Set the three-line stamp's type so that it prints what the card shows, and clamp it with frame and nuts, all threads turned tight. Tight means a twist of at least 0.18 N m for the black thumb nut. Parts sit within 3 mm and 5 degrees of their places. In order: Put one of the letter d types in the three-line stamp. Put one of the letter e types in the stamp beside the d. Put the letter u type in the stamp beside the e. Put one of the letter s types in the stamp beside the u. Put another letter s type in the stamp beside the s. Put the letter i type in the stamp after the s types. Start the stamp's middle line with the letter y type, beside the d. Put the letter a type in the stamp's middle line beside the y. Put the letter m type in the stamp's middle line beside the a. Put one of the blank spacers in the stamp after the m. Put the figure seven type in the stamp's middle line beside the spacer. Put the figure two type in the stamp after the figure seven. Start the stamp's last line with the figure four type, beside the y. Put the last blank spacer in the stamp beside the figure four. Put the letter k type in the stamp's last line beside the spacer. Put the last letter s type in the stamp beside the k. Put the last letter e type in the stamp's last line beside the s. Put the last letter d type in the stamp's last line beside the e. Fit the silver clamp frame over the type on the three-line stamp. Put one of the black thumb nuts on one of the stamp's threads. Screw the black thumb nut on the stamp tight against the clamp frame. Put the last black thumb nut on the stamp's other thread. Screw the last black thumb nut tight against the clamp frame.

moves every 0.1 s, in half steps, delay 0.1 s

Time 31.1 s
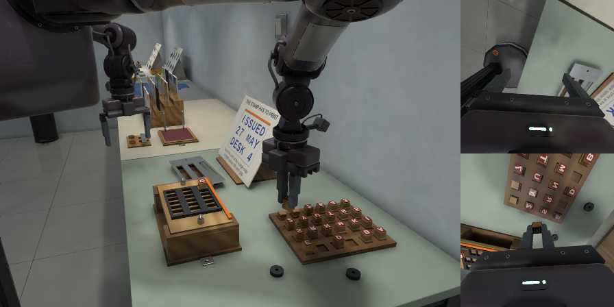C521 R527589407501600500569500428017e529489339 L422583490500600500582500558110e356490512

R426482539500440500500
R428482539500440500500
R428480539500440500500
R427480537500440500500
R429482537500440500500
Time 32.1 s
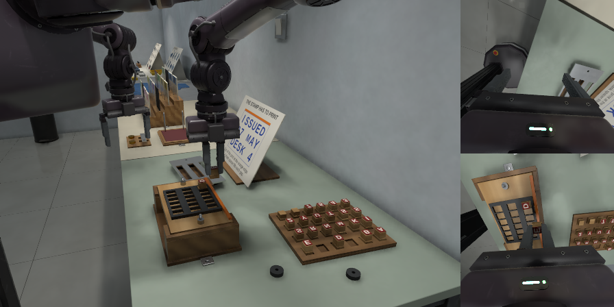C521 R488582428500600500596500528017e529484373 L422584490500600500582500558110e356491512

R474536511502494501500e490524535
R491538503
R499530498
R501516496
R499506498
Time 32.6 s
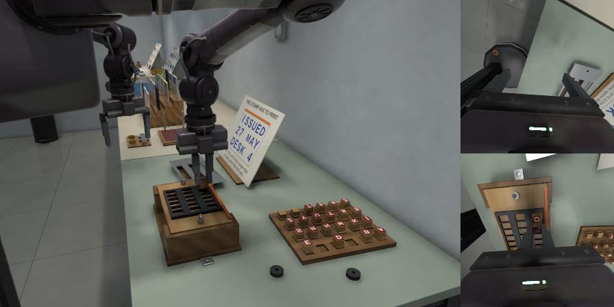C521 R483590431500600500595500532017e527488382 L422584490500600500582500558110e356491512

R499502498
hold
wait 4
R501498496
hold
hold
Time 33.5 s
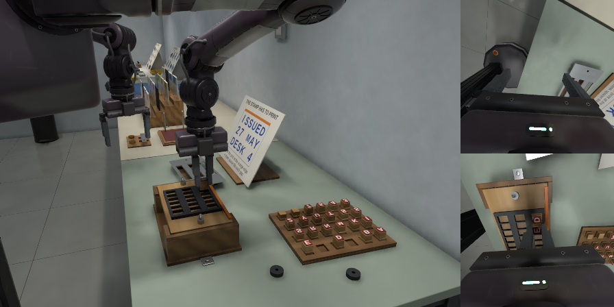C521 R483591431500600500595500532017e527489382 L422584490500600500582500558110e356491512

hold
R501502496
R501504496
R501508496
R501510498
R499510498
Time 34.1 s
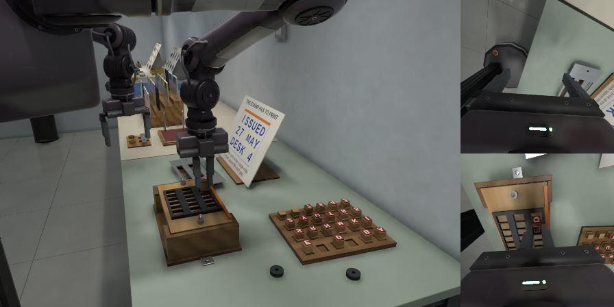C521 R483592431500600500595500532017e527490382 L422584490500600500582500558110e356491512

R501510498
R502508499
hold
R501500498
hold
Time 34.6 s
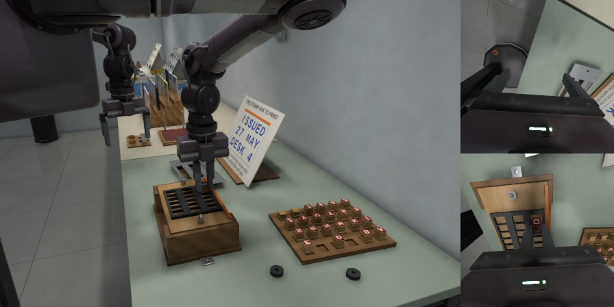C521 R483594431500600500595500532017e527491382 L422584490500600500582500558110e356491512

hold
hold
hold
hold
R501500498500500500511
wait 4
R499498498
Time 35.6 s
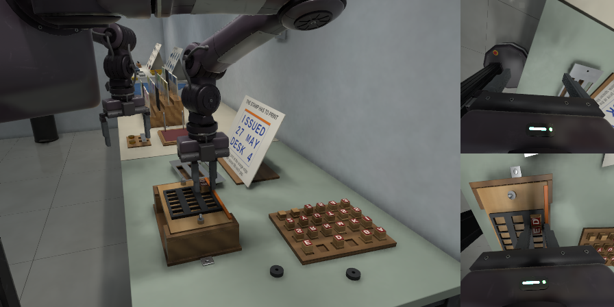C521 R483594431500600500595500532028e527491382 L422584490500600500582500558110e356491512

R499494498
R499484498
R503472497
R512462495500502500500
R525460493500508500500
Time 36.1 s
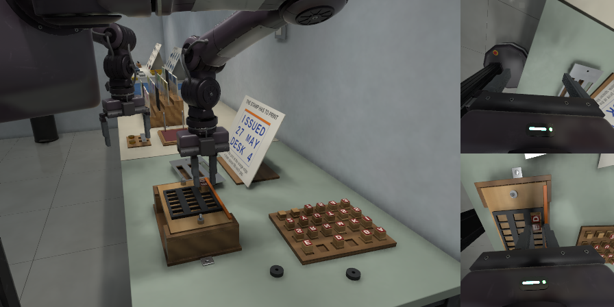C521 R484590431500600500595500532028e527489381 L422584490500600500582500558110e356491512

R547472489500526500500
R567488486500544500500
R575502485500556500500
R576510483500560500500e508502452
R576512483500562500500
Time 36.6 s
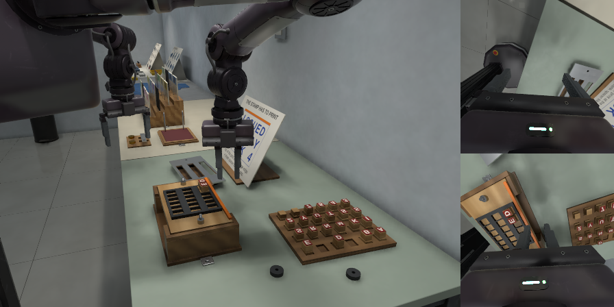C521 R500586428500600500600500496028e530487369 L422584490500600500582500558110e356491512

R575512485501564498500
R575514485500564500500
R575512485500562500500
R575512485501562498500
R575512485501562498500e501506488
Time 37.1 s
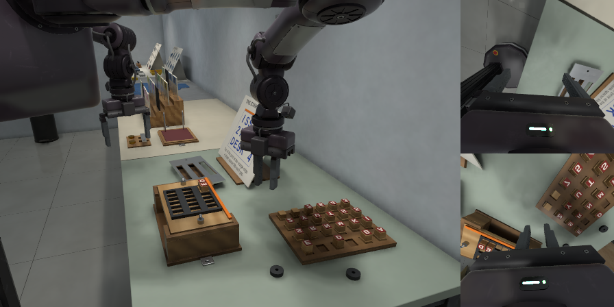C521 R521589424500600500580500440028e531489358 L422584490500600500582500558110e356491512

R575514485500562500500
R575514487500560500500
R570516487501554498500
R562522487501544498500
R549532489500528500500
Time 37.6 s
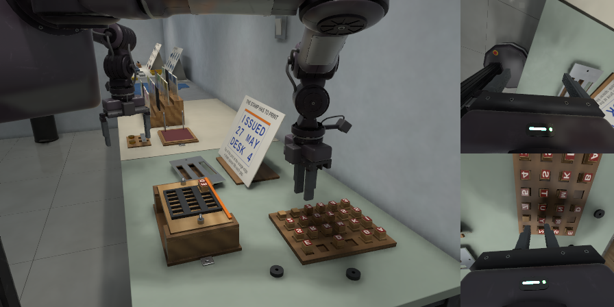C521 R542594421500600500535500406028e531492355 L422584490500600500582500558110e356491512

R533538493
R516534496501502498500
R503522497
R499510498
R498502499
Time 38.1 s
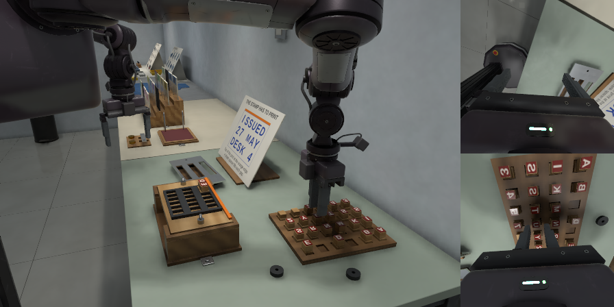C521 R548602419500600500527500404028e531497357 L422584490500600500582500558110e356491512

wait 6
R498498499
hold
hold
hold
R498508499
R498516501e499502516
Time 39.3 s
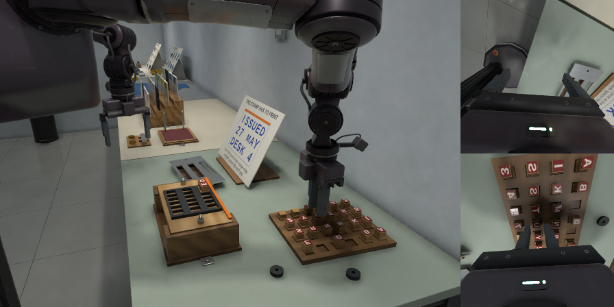C521 R548603420500600500527500404028e531497357 L422584490500600500582500558110e356491512

R498522501
R500522500
R499518498
R498510499
hold
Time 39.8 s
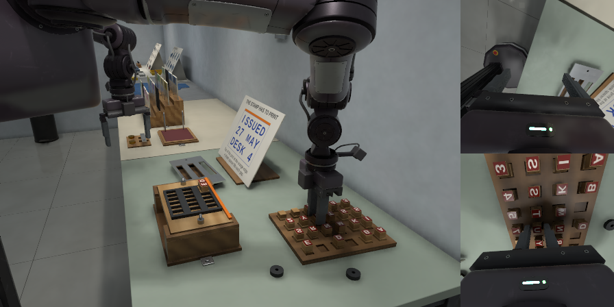C521 R548608420500600500527500404028e530499359 L422584490500600500582500558110e356491512

hold
hold
R499498498500500500472
hold
hold
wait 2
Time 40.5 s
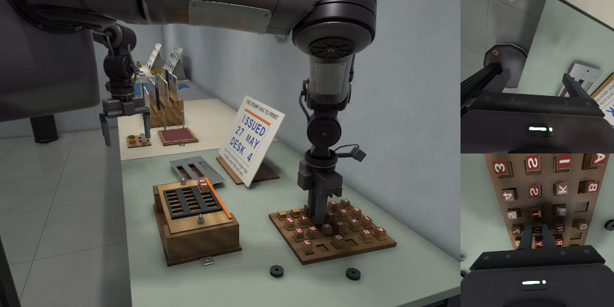C521 R548609420500600500527500404017e530499360 L422584490500600500582500558110e356491512

hold
R500494500
R500482500
R494464498
R488446499
R473440500500488500500
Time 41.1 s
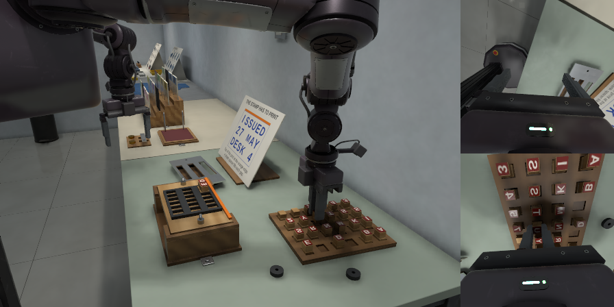C521 R548605420500600500527500404017e531497358 L422584490500600500582500558110e356491512

R453444503500468500500
R440454505499452502500
R434466505499444502500e501478502
R430474504500442500500e502478507
R427478506500442500500
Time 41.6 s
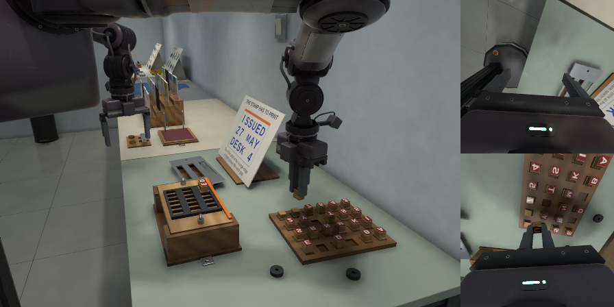C521 R535591421500600500557500418017e531491354 L422584490500600500582500558110e356491512

R427480506500440500500
R427482506500440500500
R427482506500442500500
R427482506499442502500e500484529
R426482505499440502500
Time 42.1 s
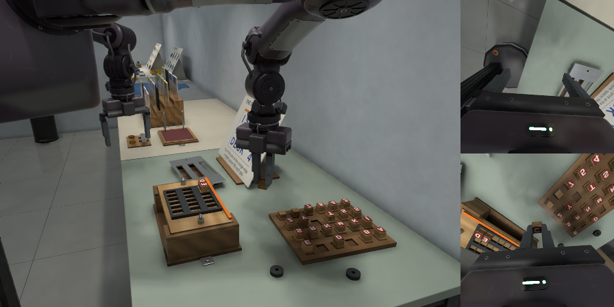C521 R515586423501600500592500462017e531488357 L422584490500600500582500558110e356491512

R427482506500440500500
R427484506500442500500
R430484504500444500500
R432492503500454500500
R436506504500470500500e492500550
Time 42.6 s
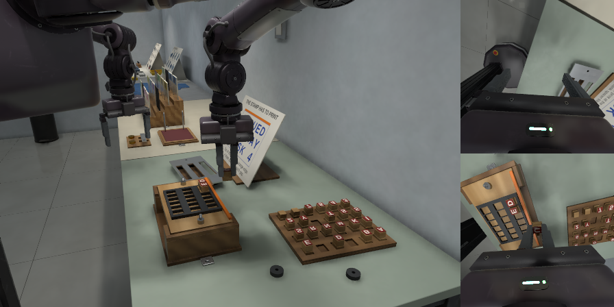C521 R495582425500600500598500518017e530484367 L422584490500600500582500558110e356491512

R451522504500484500500
R473534500
R490538497
R499530498
R501516498
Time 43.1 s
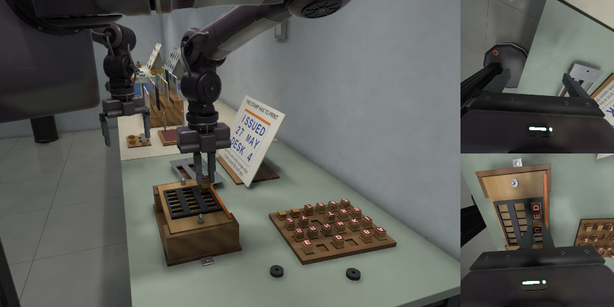C521 R484588426500600500595500532017e529488376 L422584491500600500582500558110e356491512

R499506498
R499502498
hold
hold
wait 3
R501500496
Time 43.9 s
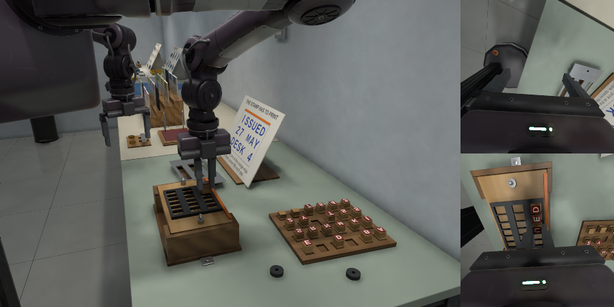C521 R484591426500600500595500532017e529489377 L422584490500600500582500558110e356491512

hold
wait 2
R499500498
R499504498
R498506499
R498508499
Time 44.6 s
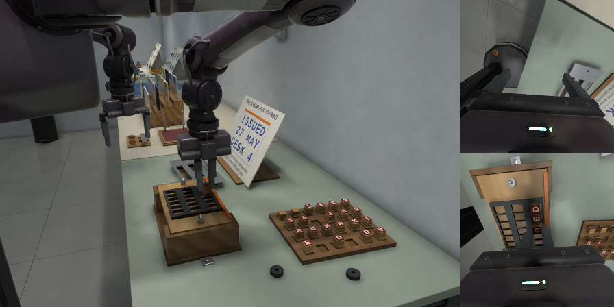C521 R485591426500600500595500532017e529490377 L422584490500600500582500558110e356491512

R501510498
R502510499
R502508499
R501504498
hold
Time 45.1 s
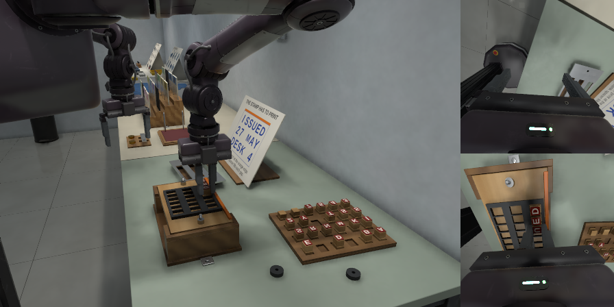C521 R485594426500600500595500532017e529491377 L422584490500600500582500558110e356491512

hold
R501500498500500500511
hold
hold
hold
R499500498
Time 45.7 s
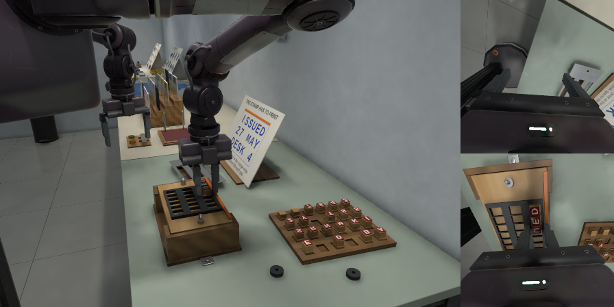C521 R485594426500600500595500532028e529491377 L422584490500600500582500558110e356491512

hold
R499492498
R499480498
R505468497
R516460496500502500500
R537462496500512500500e507470471
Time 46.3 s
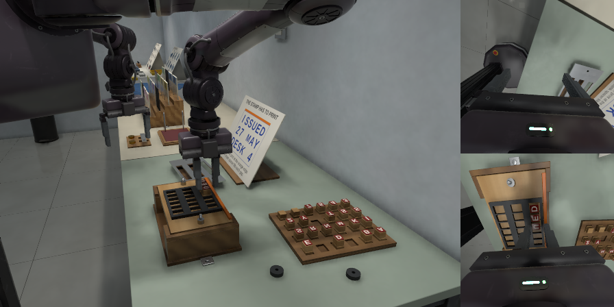C521 R486589426500600500595500532028e529489376 L422584490500600500582500558110e356491512

R566476496500530500500
R587494496500548500500
R593506494500558500500
R595510495500562500500
R595512495500564500500
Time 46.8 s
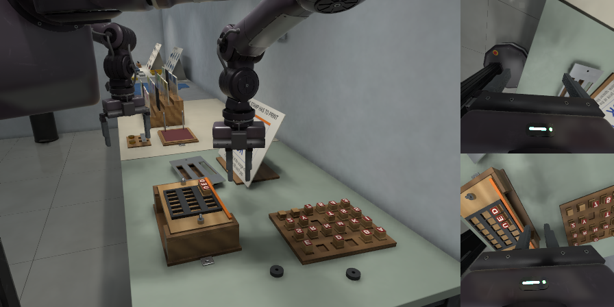C521 R506586426500600500600500493028e531486364 L422584490500600500582500558110e356490512

R595514495500564500500
R595512497501564498500e501506488
R595512497501564498500e501506496
R595512497501564498500e499510502
R593512494500564500500
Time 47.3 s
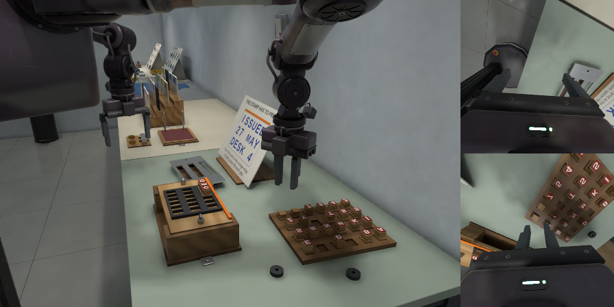C521 R533590425500600500577500436028e531489358 L422584490500600500582500558110e356491512

R593512496500562500500
R591514496501558498500
R587518496501552498500
R573526499501538498500
R552534499500520500500
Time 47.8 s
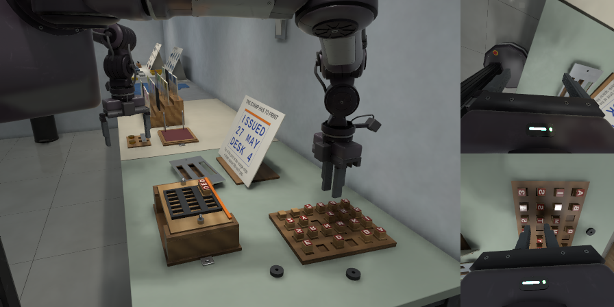C521 R559595424500600500532500405028e531493362 L422583490500600500582500558110e356491512

R532536497
R513530498501500498500
R501520498
hold
hold
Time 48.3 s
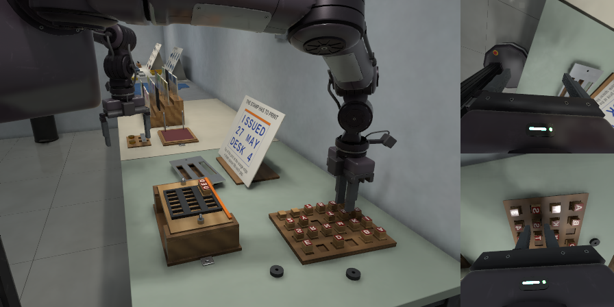C521 R565603424500600500527500404028e530499368 L422584490500600500582500558110e356491512

R498498499
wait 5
R496498499
hold
hold
R496508499
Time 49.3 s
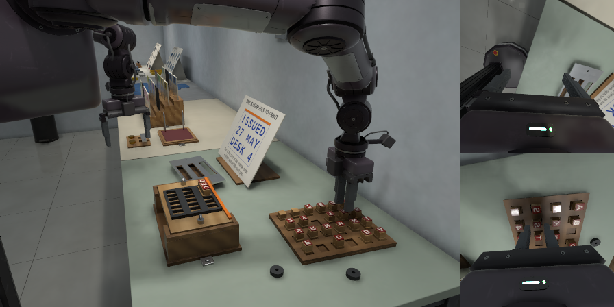C521 R564603424500600500527500404028e530499368 L422584490500600500582500558110e356491512

R496518499
R498522499
R498522499e495510517
R496518499e495506515
R499508498
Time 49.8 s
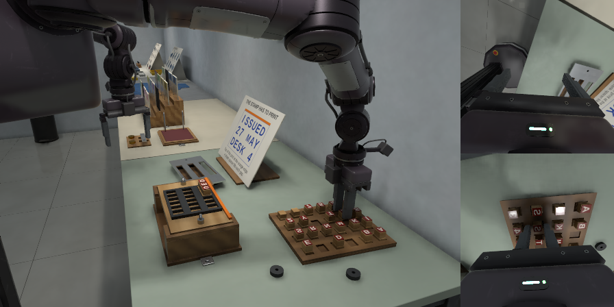C521 R564608425500600500527500404028e529501370 L422584490500600500582500558110e356491512

R499502498
hold
hold
R498498499500500500472
hold
hold
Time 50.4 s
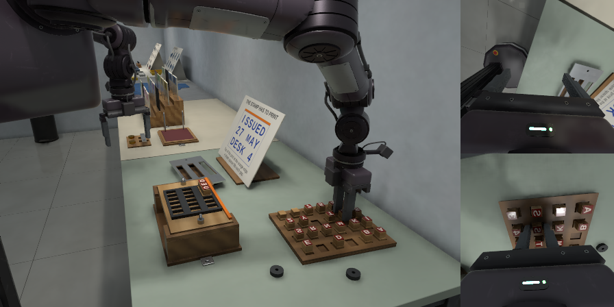C521 R564609425500600500527500404028e529501370 L422584490500600500582500558110e356491512

hold
hold
hold
hold
R499486498
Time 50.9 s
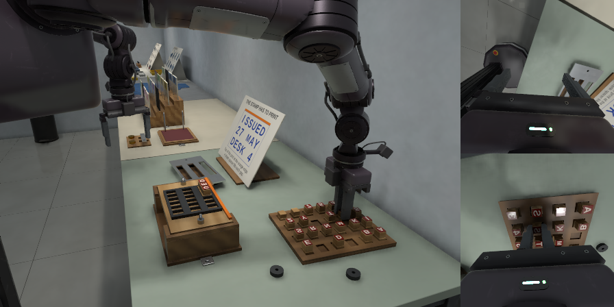C521 R564609425500600500527500404017e529501371 L422584490500600500582500558110e356491512

R496472499
R490454497
R478442496500496500500
R457440498500480500500
R435448495500464500500
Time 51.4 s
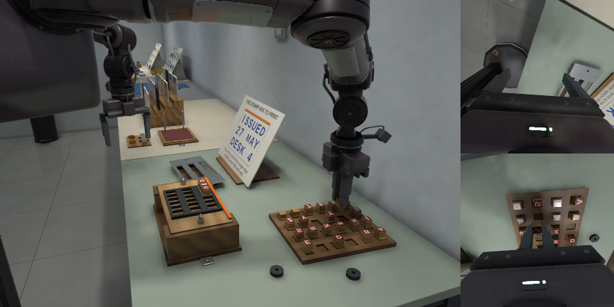C521 R561598424500600500531500405017e530497366 L422584490500600500582500558110e356491512

R420460495500452500500e504472472
R412470495499442502500e503474482
R410478494499440502500e502480486
R410480494499440502500
R407482496500440500500
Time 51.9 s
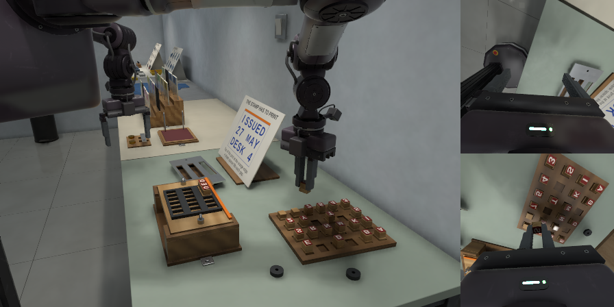C521 R538589423500600500573500432017e531489357 L422584490500600500582500558110e356491512

R409482496500440500500
R410482494499440502500
R410482494499440502500e499484516
R409480496500440500500
R409480496500440500500
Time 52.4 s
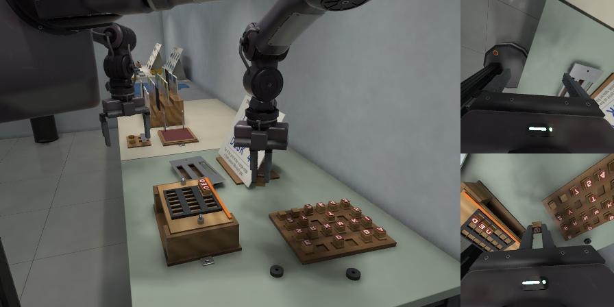C521 R513584423500600500599500483017e531486357 L422584490500600500582500558110e356491512

R412484495500442500500
R414488495500446500500
R420500495499460502500
R433514495499476502500
R457530496500490500500e495514538
